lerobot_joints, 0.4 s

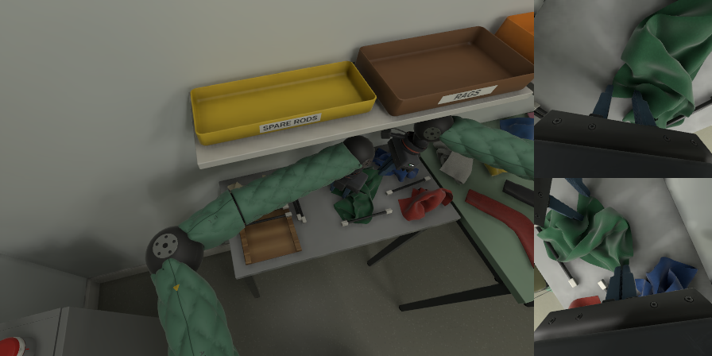R joints 88 54 -85 103 100 -79 -26, 783 -239 48, 0 31 -95, 97 -25 -8, 2. L joints 87 20 -87 95 87 -92 26, 761 -88 13, 0 0 -100, -76 -65 0, 34. Torso joints 448. Base. Camera 417 211 748, 52 -9 -85, -21 -98 -3
{"right_j1.pos": 87.6, "right_j2.pos": 53.7, "right_j3.pos": -84.9, "right_j4.pos": 103.4, "right_j5.pos": 100.4, "right_j6.pos": -79.2, "right_j7.pos": -26.0, "right_grip.pos": 2, "left_j1.pos": 87.3, "left_j2.pos": 19.6, "left_j3.pos": -87.5, "left_j4.pos": 95.4, "left_j5.pos": 87.0, "left_j6.pos": -91.6, "left_j7.pos": 26.0, "left_grip.pos": 31, "t1.pos": 448.3, "forward.pos": 0.0, "left.pos": 0.0, "turn_left.pos": 0.0}

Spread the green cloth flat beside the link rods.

{"right_j1.pos": 87.6, "right_j2.pos": 53.7, "right_j3.pos": -84.9, "right_j4.pos": 103.3, "right_j5.pos": 100.5, "right_j6.pos": -79.2, "right_j7.pos": -26.1, "right_grip.pos": 0, "left_j1.pos": 87.2, "left_j2.pos": 19.5, "left_j3.pos": -87.6, "left_j4.pos": 95.2, "left_j5.pos": 86.9, "left_j6.pos": -91.5, "left_j7.pos": 25.9, "left_grip.pos": 24, "t1.pos": 448.2, "forward.pos": -0.1, "left.pos": 0.0, "turn_left.pos": 0.0}
